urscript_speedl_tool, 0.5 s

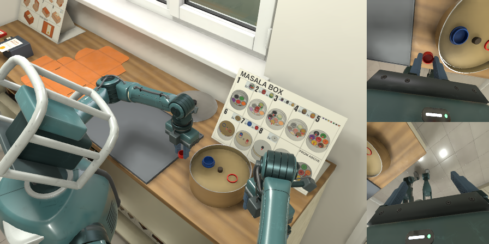R 183 745 439, 0 100 0, 43 0 -90, 110. L -6 912 813, 0 100 -1, 74 0 -68, 27. Base. Camera 1035, 0 69 73, 100 0 0

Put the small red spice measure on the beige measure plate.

speedl(in_tool([0.000, 0.000, 0.000, 0.00, 0.00, 0.00]), a=5) # right
rq_move(0) # right
speedl(in_tool([0.074, 0.206, -0.017, 0.00, 0.00, 0.00]), a=5) # left
rq_move(201) # left
set_base([0.000, 0.000, 0.000])
